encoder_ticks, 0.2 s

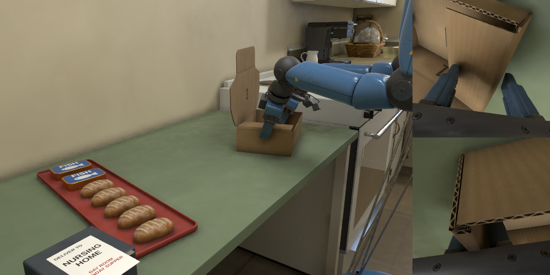R joints 12 -5 95 7 -66 -18, 482 -278 803, 41 2 -91, -7 100 -1, 22. L joints -26 -2 100 12 -70 34, 464 -23 863, 34 -39 -86, -7 90 -43, 66. Torso joints 744. Base. Camera 180 1041 1172, 40 -87 -30, -91 -42 -2
2188,1987,3130,2124,1291,1847,22,1748,2031,3185,2185,1252,2430,66,744,0,0,2048

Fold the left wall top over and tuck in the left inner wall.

2193,1988,3108,2135,1319,1835,22,1685,2031,3171,2050,1276,2504,60,743,0,0,2048
